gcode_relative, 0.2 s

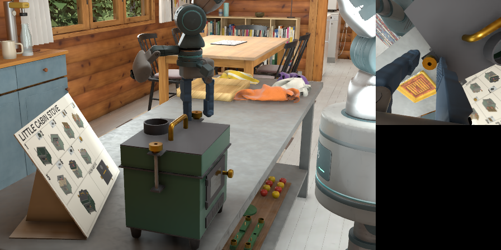R 540 89 255, 0 0 -100, 93 37 0, 41. Base. Camera 479 1291 590, 5 -96 -29, -100 -5 0

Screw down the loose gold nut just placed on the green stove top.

G91 G1 X-5.5 Y6.2 Z0.0 A0.2 B0.2 C24.2 S41.1
